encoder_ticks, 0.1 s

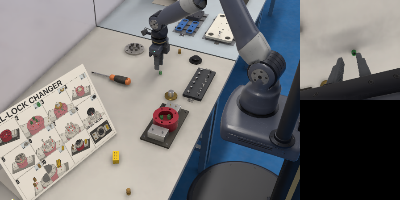R joints 11 45 85 0 51 -11, 524 -93 59, -1 0 -100, -1 -100 0, 31. Torso joints 535. Base. Camera 5 1190 1069, 30 -69 -66, -91 -40 0
2178,2557,3013,2050,2629,1923,31,535,0,0,2048

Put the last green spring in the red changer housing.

2187,2575,3000,2048,2621,1913,31,535,0,0,2048
